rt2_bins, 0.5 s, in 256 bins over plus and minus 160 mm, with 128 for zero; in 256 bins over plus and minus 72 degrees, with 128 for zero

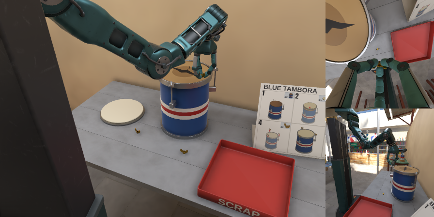R 532 -286 370, 0 1 -100, -87 -50 0, 10, tips 0 -13 152, 10 6 153, -13 8 153. Base. Camera -408 -341 831, 81 19 -55, 20 -98 -4

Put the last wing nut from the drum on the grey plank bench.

0 128 128 128 128 128 128 255 128 128 128 128 128 128 128 128 128 158 124 103
